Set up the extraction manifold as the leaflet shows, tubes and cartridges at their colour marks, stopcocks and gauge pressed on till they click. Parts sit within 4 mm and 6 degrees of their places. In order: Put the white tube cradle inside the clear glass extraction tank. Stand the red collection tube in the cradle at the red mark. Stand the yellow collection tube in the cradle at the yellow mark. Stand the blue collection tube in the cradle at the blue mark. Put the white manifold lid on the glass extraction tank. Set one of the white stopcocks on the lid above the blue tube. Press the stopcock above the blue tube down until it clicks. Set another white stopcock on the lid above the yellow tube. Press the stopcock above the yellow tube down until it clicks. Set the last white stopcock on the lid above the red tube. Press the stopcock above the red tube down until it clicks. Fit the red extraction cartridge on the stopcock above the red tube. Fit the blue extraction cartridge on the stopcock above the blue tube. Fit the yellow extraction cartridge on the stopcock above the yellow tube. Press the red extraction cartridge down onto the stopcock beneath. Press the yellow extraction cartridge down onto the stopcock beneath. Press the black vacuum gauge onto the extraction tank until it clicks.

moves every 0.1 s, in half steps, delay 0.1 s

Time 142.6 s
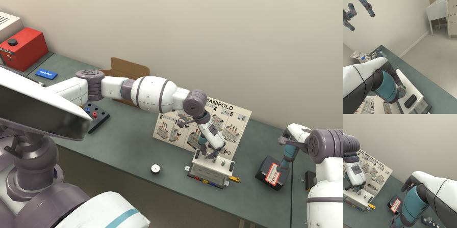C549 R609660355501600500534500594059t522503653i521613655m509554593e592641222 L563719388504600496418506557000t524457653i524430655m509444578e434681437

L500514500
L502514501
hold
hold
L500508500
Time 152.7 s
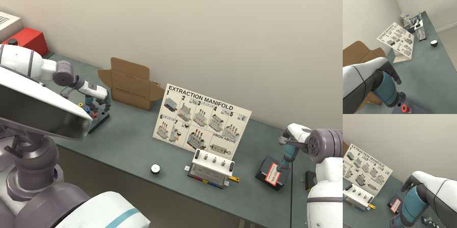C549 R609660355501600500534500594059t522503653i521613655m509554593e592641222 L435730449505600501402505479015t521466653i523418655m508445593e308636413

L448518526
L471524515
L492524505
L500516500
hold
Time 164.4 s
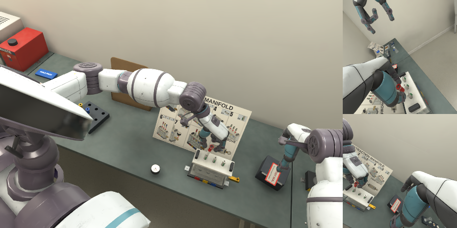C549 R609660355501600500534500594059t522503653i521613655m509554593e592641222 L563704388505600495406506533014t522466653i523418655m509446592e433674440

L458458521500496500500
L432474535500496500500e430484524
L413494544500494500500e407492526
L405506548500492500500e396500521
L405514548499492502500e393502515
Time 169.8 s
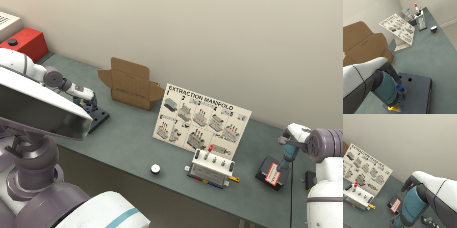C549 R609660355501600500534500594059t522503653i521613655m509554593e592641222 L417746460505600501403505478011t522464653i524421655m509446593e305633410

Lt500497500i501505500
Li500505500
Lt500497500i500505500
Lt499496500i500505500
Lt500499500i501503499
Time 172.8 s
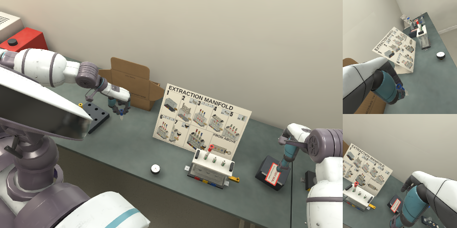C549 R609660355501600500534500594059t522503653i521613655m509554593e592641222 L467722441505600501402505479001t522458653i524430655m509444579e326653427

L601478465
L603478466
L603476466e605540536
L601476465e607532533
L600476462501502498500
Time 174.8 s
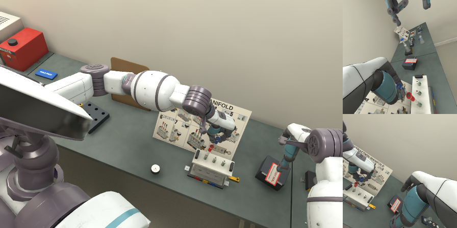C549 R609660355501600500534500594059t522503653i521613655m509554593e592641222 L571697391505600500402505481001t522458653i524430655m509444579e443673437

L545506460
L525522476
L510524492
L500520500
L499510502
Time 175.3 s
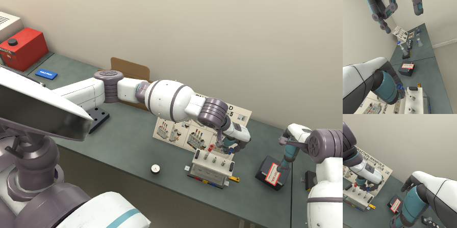C549 R609660355501600500534500594059t522503653i521613655m509554593e592641222 L582700382505600500402505481001t522458653i524430655m509444579e455674430

hold
hold
hold
hold
hold
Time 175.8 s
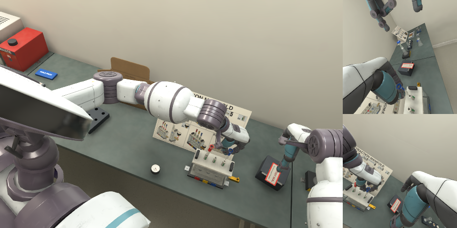C549 R609660355501600500534500594059t522503653i521613655m509554593e592641222 L582701382506600500402506481001t522458653i524430655m509444579e454675430

L499506497499500497500
L498512496499500494500
L498514499
L500512500
L500512500
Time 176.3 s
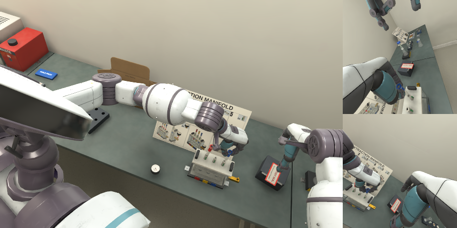C549 R609660355501600500534500594059t522503653i521613655m509554593e592641222 L582703381508600500402508481001t522458653i524430655m509444579e453677430

L500512500
hold
L500502500
hold
hold
hold
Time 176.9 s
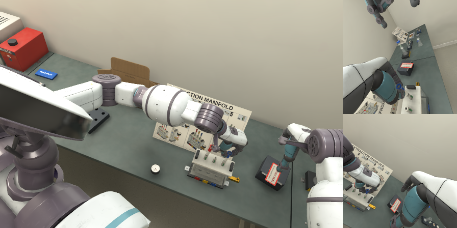C549 R609660355501600500534500594059t522503653i521613655m509554593e592641222 L582705381508600500402508481001t522458653i524430655m509444579e452678430

L500504500
L501506503
L501508503
L500508500
hold
L500504500
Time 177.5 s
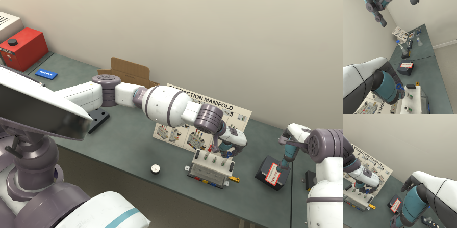C549 R609660355501600500534500594059t522503653i521613655m509554593e592641222 L582707382508600500402508481001t522458653i524430655m509444579e452679430

hold
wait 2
Lt500494498i501506498
Lt500501500i500501500
Li500499500
hold
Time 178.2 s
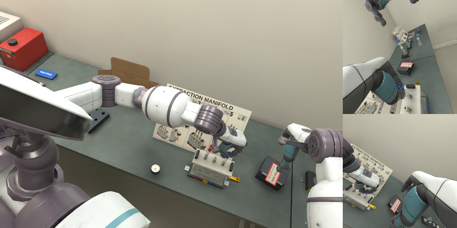C549 R609660355501600500534500594059t522503653i521613655m509554593e592641222 L582707381508600500402508481003t522460653i524429655m509444579e452680430

Lt500501500i500499500
Li500499500
Lt500505500i499495500m500500501
Lt500509500i499489499m500499504
Lt500507500i499491500m500501508
Lt500503500m500501505
Lt500499500m500501508
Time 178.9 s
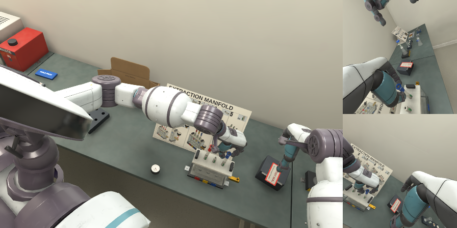C549 R609660355501600500534500594059t522503653i521613655m509554593e592641222 L582707382508600500402508481015t522467653i523420654m509444583e452680430

Lt500498500m500501506
Lm500500506
hold
hold
Lm500500501
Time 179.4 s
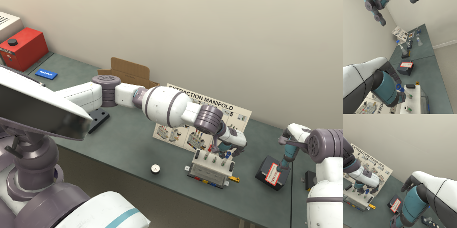C549 R609660355501600500534500594059t522503653i521613655m509554593e592641222 L582707382508600500402508481014t522466653i523418655m509446592e452680430

hold
hold
hold
Le500508496
L500498500e501536479
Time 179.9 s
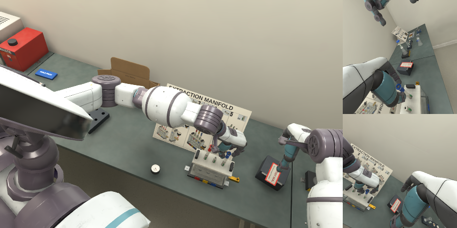C549 R609660355501600500534500594059t522503653i521613655m509554593e592641222 L582707382508600500402508481014t522466653i523418655m509446593e452680430

Le503560466
L501500498e504566457
L501500498e505562456
L501498498e507558452
Le509560449
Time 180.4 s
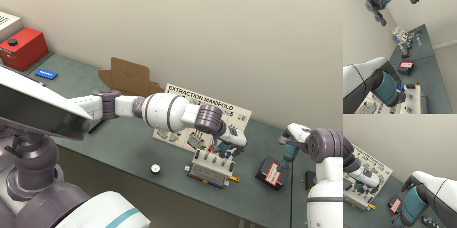C549 R609660355501600500534500594059t522503653i521613655m509554593e592641222 L582707382508600499402508481014t522466653i523418655m509446593e453693421

Le508556446
L501500498e508552446
Le508534462
hold
hold
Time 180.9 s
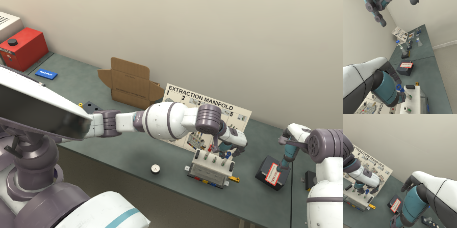C549 R609660355501600500534500594059t522503653i521613655m509554593e592641222 L582707381508600499402508481014t522466653i523418655m509446593e455707408

hold
hold
L500500500
L500490500i500499500
L500470500
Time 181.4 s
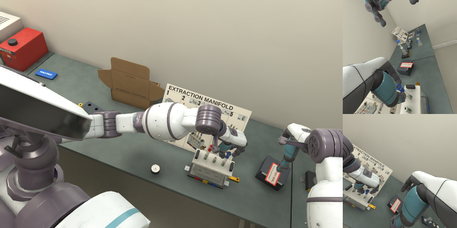C549 R609660355501600500534500594059t522503653i521613655m509554593e592641222 L582707382508600500402508481014t522466653i523418655m509446593e455707408

L488456507
L466454516
L440464530
L418482543e432492554
L405500551e406486568
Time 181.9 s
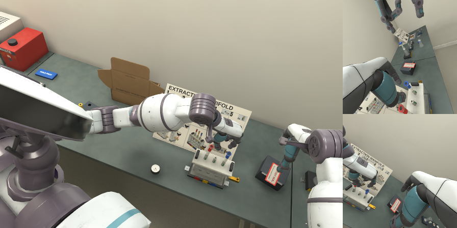C549 R609660355500600500534500594059t522503653i521613655m509554593e592641222 L573697386509600500402509481014t522466653i523417655m509446593e452705412

L400506552e399494557
L401510551e401506539
L402514549
L405512548
L402514549500500504500
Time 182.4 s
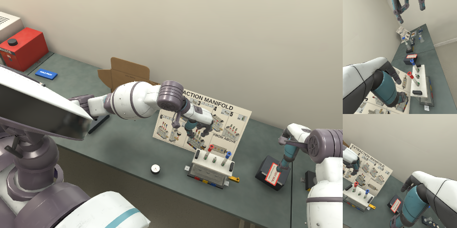C549 R609660355500600500534500594059t522503653i521613655m509554593e592641222 L543699400509600501402509481014t522466653i523417655m509446593e420706426

L401516551
L403516552
L404516550499498502500
L403516547
L403516547
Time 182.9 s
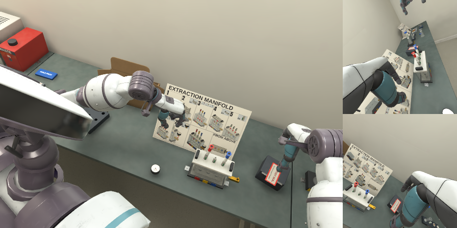C549 R609660356500600500534500594059t522503653i521613655m509554593e591641222 L519702412508600500402508480014t522466653i523417655m509446593e395706429

L404518550
L404518550
L404518550
L405518548501498503500
L405520548
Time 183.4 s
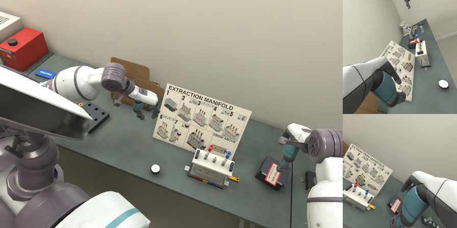C549 R609660355500600500534500594059t522503653i521613655m509554593e591641222 L493707425507600501402507480014t522466653i523417655m509446593e361699426

L405520548
L405520548499500502500
L405522548
L402522549
L405522548499498502500
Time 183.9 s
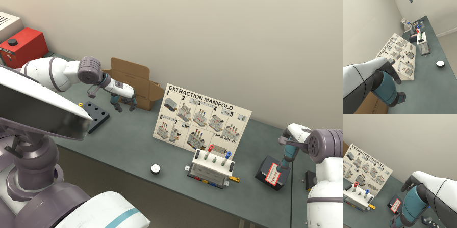C549 R609660355500600500534500594059t522503653i521613655m509554593e591641222 L467712438506600501402506480014t522466653i523417655m509446593e329681419

L406522547
L411522543
L419520541
L429520537
Re500498500 L425520540e498340499
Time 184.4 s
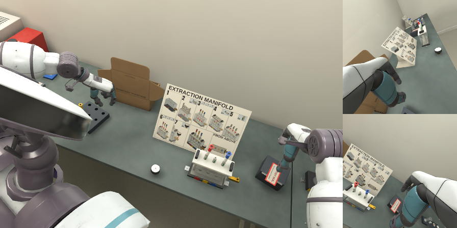C549 R609660355501600500534500594059t522503653i521613655m509554593e591641222 L443718449506600501402506479014t522466653i523417655m509446593e309643413

L413524544e501364491
L405526548e501402484
L403528547499498502500e492450478
L410534544499498502500
L421526542
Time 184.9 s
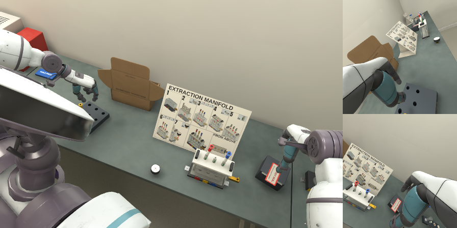C549 R609660355500600500534500594059t522503653i521613655m509554593e592641222 L419725461505600501403506478014t522466653i523417655m509446593e308613411

L434534529
L450534523
L471532515
L490530505
L498522499
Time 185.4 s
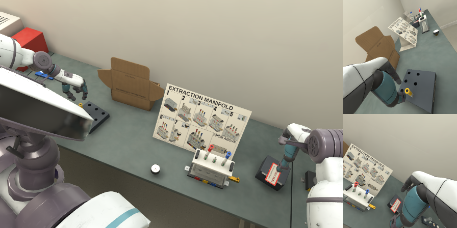C549 R609660355501600500534500594059t522503653i521613655m509554593e592641222 L405734468505600501403505478014t522466653i523417655m509446593e304616407

hold
hold
hold
hold
hold
L507514497
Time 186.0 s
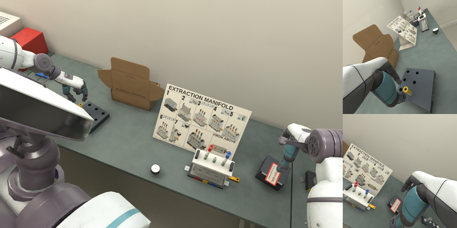C549 R609660355501600500534500594059t522503653i521613655m509554593e592641222 L405735468505600501403505478014t522466653i523417655m509446593e305617408

L512530493
L509540494
L502538497
L499532497
L500522500
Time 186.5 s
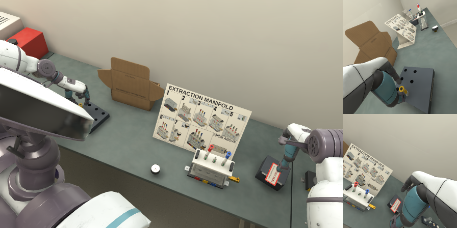C549 R609660355501600500534500594059t522503653i521613655m509554593e592641222 L406743467505600501403505478014t522466653i523417655m509446593e305623410

hold
L500502500
L500500500
hold
hold
hold
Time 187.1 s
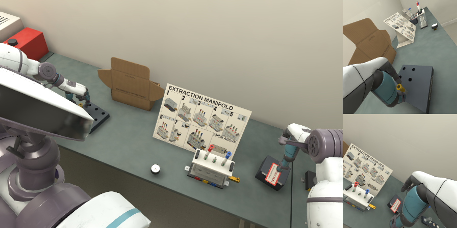C549 R609660355501600500534500594059t522503653i521613655m509554593e592641222 L406746467505600501403505478014t522466653i523417655m509446593e306625410

Lt500498501i500504500
Lt500496500i500505500
Lt500496500i501506500
Lt500495500i501506500
Li501506500
Lt499496500i500505500
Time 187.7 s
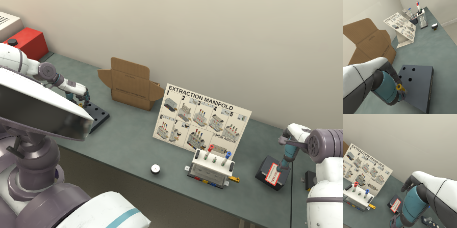C549 R609660355501600500534500594059t522503653i521613655m509554593e592641222 L406746467505600501403505478006t522461653i524424655m509446593e306625410

Lt499496500i500506500
Lt500495500i501506500
Lt501496499i501505498m500500499
Lt502490497i502510496m500500496
Lt502486495i502513494
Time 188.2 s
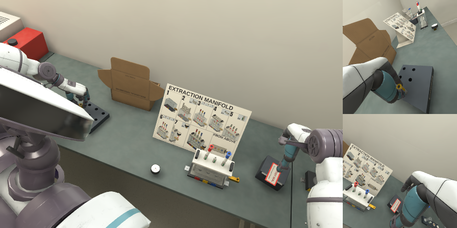C549 R609660355501600500534500594059t522503653i521613655m509554593e592641222 L406745467505600501403505478002t521459654i524429655m509445592e306625410

Lm500500496
Lt501486496i502514496m500500496
Li502514496m500500496
Lm500500496
hold
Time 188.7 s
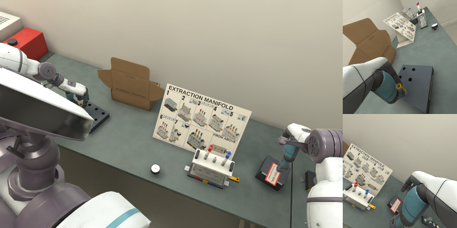C549 R609660355501600500534500594059t522503653i521613655m509554593e592641222 L406746467505600501403505478000t522457653i524429655m509445586e306625410

Lm500500496
hold
hold
L500480500m500499497
L503460499
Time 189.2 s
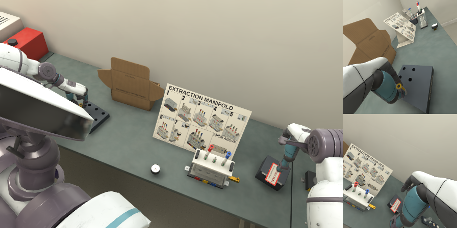C549 R609660355501600500534500594059t522503653i521613655m509554593e592641222 L406745467505600501403505478000t522457653i524430655m509445581e306625410

L513442494
L528436482500498500500
L552438471
L573450461500496500500e518468516
L585460457500494500500e523484524
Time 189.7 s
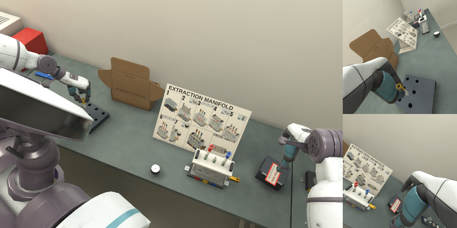C549 R609660355501600500534500594059t522503653i521613655m509554593e592641223 L415730462505600501403505477000t522457653i524430655m509444579e306615409

L594466453498494499500e520516525
L595474449497494501500e507566519
L592468457500494500500e494608510
L582468465501492498500e493640500
L572476465499492497500e507652500
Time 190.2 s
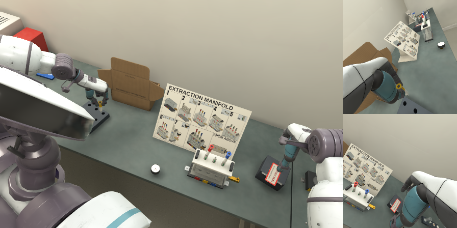C549 R609660355500600500534500594059t522503653i521613655m509554593e592641222 L439721450504600501404504472000t522457653i524430655m509444579e309626414

L575472468501494498500e527652506
L580476464501494498500e549652512
L589472462501494498500e571644519
L591468461500492500500e590632527
L592466460500492500500e605616532
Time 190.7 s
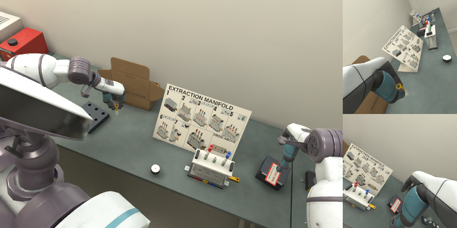C549 R609660356501600500534500594059t522503653i521613655m509554593e592641222 L461713441505600501406505465000t522457653i524430655m509444579e318667416

L592468460500492500500e616598534
L592466460502492501500
L592464460502492501500
L592466460500492500500
L592464460501492498500
